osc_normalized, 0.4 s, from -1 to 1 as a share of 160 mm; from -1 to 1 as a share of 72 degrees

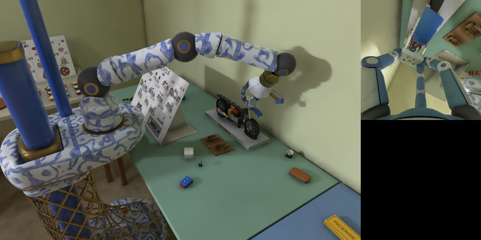R 611 -186 193, 3 60 -80, -100 6 1, 26, tips 0 -50 146, 6 2 145, -6 3 145. Base. Camera -48 -833 674, 40 74 -54, 87 -49 -3

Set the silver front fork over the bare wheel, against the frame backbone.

[0.001, 0.000, -0.162, 0.000, 0.000, 0.000, 0.85, 0.000, 0.000, 0.000, 0.000, 0.000, 0.000, 0.000, 0.000, 0.000, 0.000, 0.000, 0.000]
